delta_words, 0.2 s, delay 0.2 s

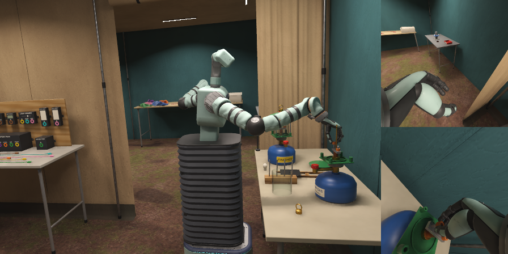R 661 370 1364, -5 98 -21, 96 -1 -28, 8, tips 13 29 105, 18 50 105, 3 50 106. L 237 251 2480, 60 74 -31, -26 -19 -95, 30, tips 13 -18 104, 18 -61 105, 3 -60 105. Base. Camera 638, -1 18 98, 100 7 0

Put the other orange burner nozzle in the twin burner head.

R down 11 close 8t500509497i500495499m500495498 L right 0 open 1t500500500i500500500m500499500 B500500500
